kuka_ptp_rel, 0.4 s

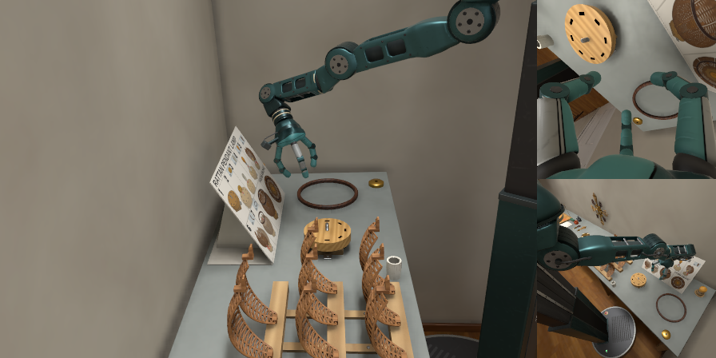R joints -14 64 7 34 -113 58, 497 160 189, -31 -7 -95, 75 -62 -20, 81, tips 0 -50 153, 42 24 153, -41 24 153. Torso joints 795. Base. Camera -406 1245 855, 62 -65 -44, -74 -67 -7

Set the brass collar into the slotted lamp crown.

PTP_REL {A1 3.11, A2 -1.65, A3 1.09, A4 0.38, A5 0.23, A6 1.39}
GRIP(75.4)
SET_thumb({thumb_x 0.0, thumb_y 1.2, thumb_z -0.2})
SET_index({index_x -0.6, index_y -0.8, index_z 0.0})
SET_middle({middle_x 0.2, middle_y 0.7, middle_z 0.0})
